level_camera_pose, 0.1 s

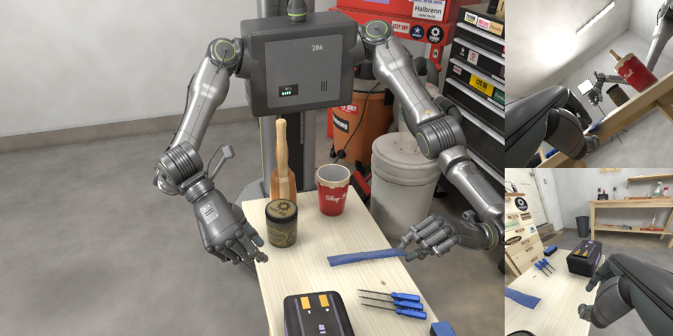R -24 622 641, 57 82 9, 16 0 -99, 14, tips 18 33 148, 18 79 149, 7 51 88, -12 48 79, -25 47 71. L 317 709 703, -84 53 -15, 52 85 7, 13, tips 18 -34 148, 18 -77 149, 8 -52 88, -12 -48 79, -25 -46 71. Camera 714, -3 55 84, 100 6 0
R494655410557582509516500401014t500500500i500500500m500500500r500500500l500500500 L579677426416553485552585507013t500500500i500500500m500500500r500500500l500500500

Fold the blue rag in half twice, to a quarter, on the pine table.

R494655410557582509516500401015t500501500i499499500l499500499 L578677425415550484549587507013i500499500m500499500r499500500
